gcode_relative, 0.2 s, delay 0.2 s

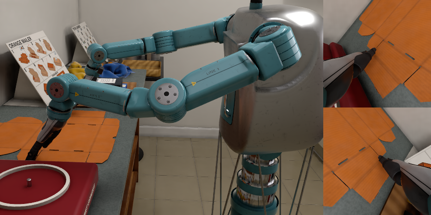R 635 -213 829, -39 -4 -92, 92 8 -39, 31, tips 55 104 74, 27 143 97, 4 156 99. L 635 227 829, -39 4 -92, -92 7 39, 31, tips 56 -104 74, 27 -143 97, 4 -156 99. Base. Camera 361 1126 1317, 0 -94 -33, -100 -1 4

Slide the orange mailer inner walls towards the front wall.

T1 G91 G1 X-16.9 Y0.2 Z0.2 A0.0 B0.0 C0.0 S29.2
T2 G91 G1 X-17.0 Y-0.7 Z-0.2 A0.1 B0.2 C0.0 S28.8
T2 M100 (middle) 0.5 1.6 1.5
